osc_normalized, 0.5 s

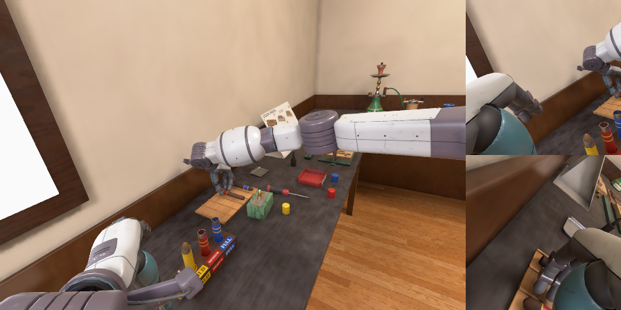R 948 -303 33, -8 0 -100, 5 -100 0, 26, tips 22 35 154, 33 81 155, 9 81 155. L 646 228 265, 27 -37 -89, -86 32 -40, 119, tips 22 14 152, 30 -130 154, 6 -130 154. Base. Camera 327 346 592, 59 -70 -40, -79 -61 -10

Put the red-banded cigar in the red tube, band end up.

[-0.003, -0.004, -0.019, 0.000, 0.000, 0.000, 0.62, -0.001, 0.018, 0.000, 0.000, -0.019, 0.000, 0.000, -0.018, 0.000, 0.000, 0.000, 0.000, 0.000, 0.000, 0.000, -1.00, 0.000, 0.000, 0.000, 0.000, 0.000, 0.000, 0.000, 0.000, 0.000, 0.000, 0.000, 0.000]
